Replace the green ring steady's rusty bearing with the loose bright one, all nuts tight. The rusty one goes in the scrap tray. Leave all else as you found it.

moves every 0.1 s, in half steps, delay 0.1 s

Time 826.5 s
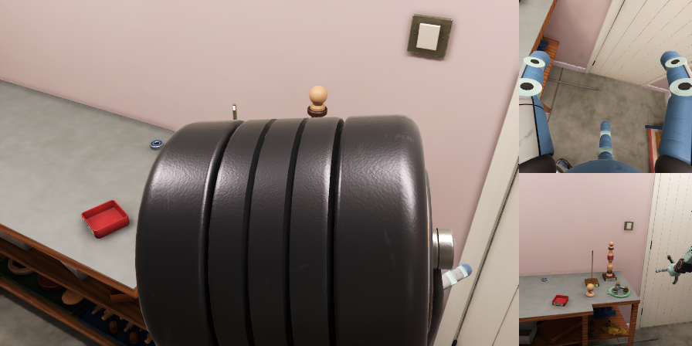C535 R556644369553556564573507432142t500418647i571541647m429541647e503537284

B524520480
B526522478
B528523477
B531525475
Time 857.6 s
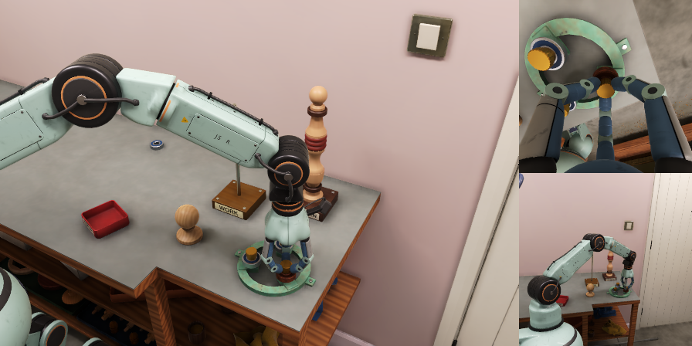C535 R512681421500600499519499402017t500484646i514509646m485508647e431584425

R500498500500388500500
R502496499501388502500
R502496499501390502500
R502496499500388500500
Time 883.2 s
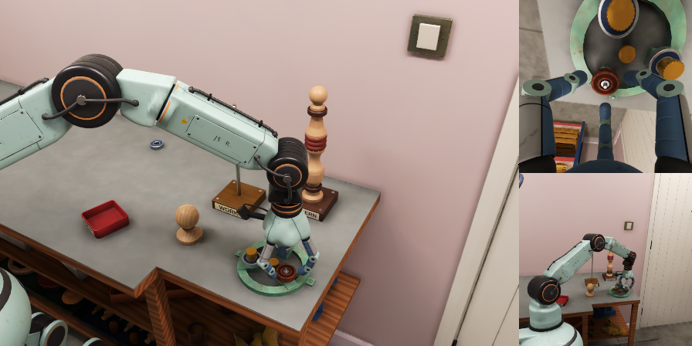C535 R512684421500600500580500560054t500465646i530518646m470517646e432586425

R499518498
hold
hold
hold
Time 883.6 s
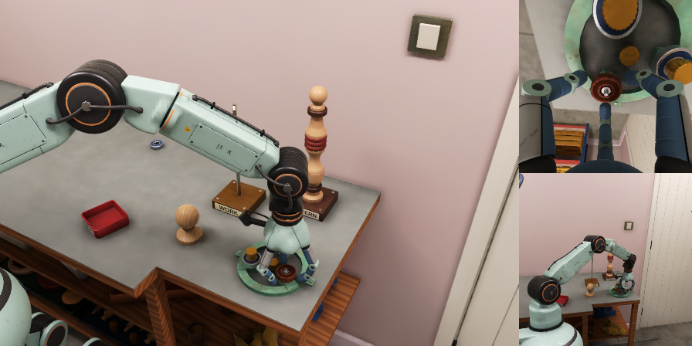C535 R512687421500600500581500559054t500465646i530518646m470517646e433587425

Rt500504500i496497500m504498500
hold
Rt500504500m504498500
Rt500504500i496498500m504498500
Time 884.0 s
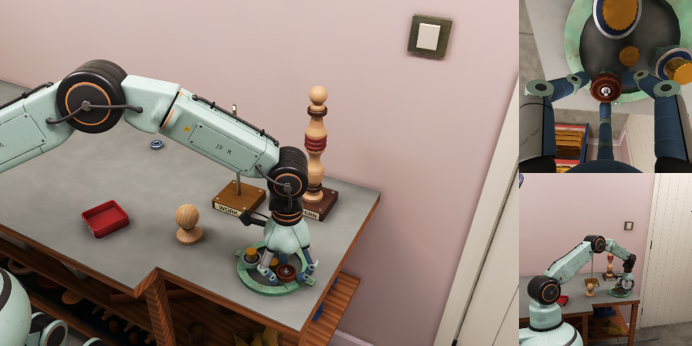C535 R512687421500600500581500559046t500469646i526515646m473515646e433587425

Rt500504500i496498500m504498500
Rt500504500i496498500m504498500
Rt500504500i501500500m504498500
Rt500501500i497498499m503499499
Rt500513495i481489491m518490491
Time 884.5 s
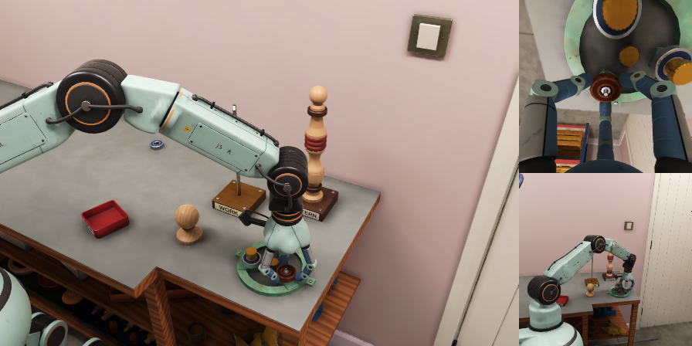C535 R512687421500600500581500559039t500473647i525514647m476514647e433587425

Rt500522490i470483483m528483483
R500496500t500522489
R500480500
R500458500t500524488i470483481m530483481
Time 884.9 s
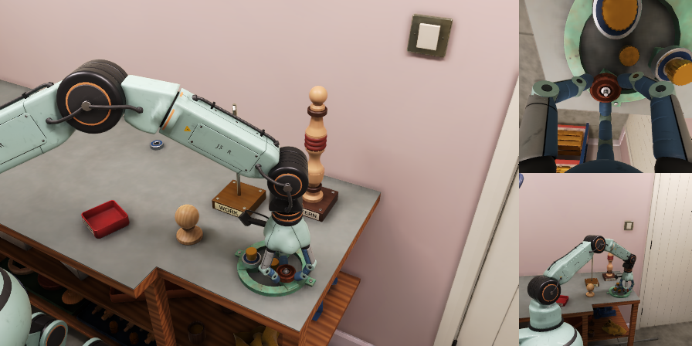C535 R511687421500600500581500559035t500474646i522513646m478513646e433587425

R498434501t500526486i467481477m533481477
R488424505499500496500t500529484i464479474m536479474
R462428517501498489500t500526486i467481477m533481477
R435434529502494480500t500522489i470483481m529482481
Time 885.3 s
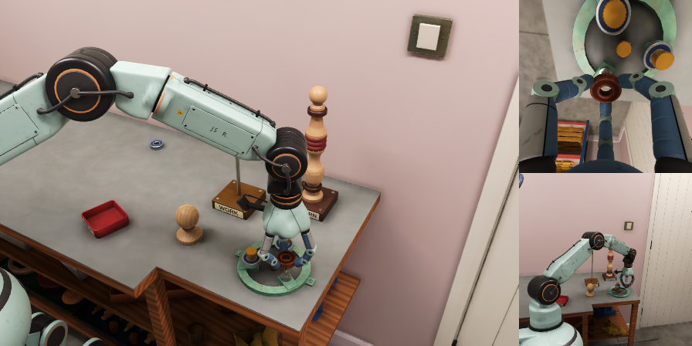C535 R510673422503600500581498559034t500475645i522513646m478513646e425574426

R418444536501490473500t500525487i467481478m533480478
R412458538502488469500t500528484i464479473m536478473
R410468540501484470500t500529484
R406472541501482476500
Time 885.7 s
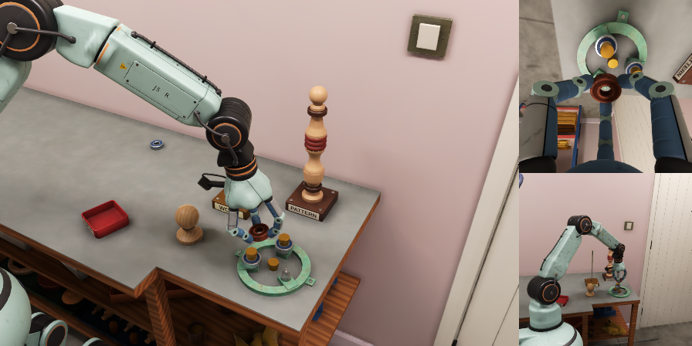C535 R493662430524597503573480565034t500475645i522513646m478513646e402551432

R403478540500480487500
R402482542499476496500
R403486543496474501500
R404490545495474504500
